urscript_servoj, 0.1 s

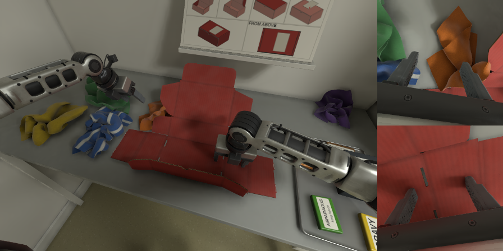R joints 49 27 -73 99 46 -89 72, 417 -83 856, 14 -1 -99, -10 -99 0, 80. L joints 63 52 -71 76 82 -56 11, 583 297 941, 39 -27 -88, -19 -96 20, 70. Torso joints 488. Base. Head 9 49. Camera 116 12 1359, 65 10 -75, 15 -99 0
servoj([0.8535, 0.4658, -1.2810, 1.7339, 0.8093, -1.5579, 1.2646]) # right
rq_move(69) # right
servoj([1.1058, 0.9031, -1.2328, 1.3293, 1.4226, -0.9859, 0.1989]) # left
rq_move(93) # left
set_torso([0.488])
set_base([0.000, 0.000, 0.0000])
set_head([0.1502, 0.8502])

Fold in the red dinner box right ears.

servoj([0.8432, 0.4636, -1.2884, 1.7164, 0.8013, -1.5363, 1.2580]) # right
servoj([1.1059, 0.8994, -1.2329, 1.3228, 1.4242, -0.9867, 0.1954]) # left
set_base([0.000, 0.000, 0.0001])
set_head([0.1496, 0.8489])
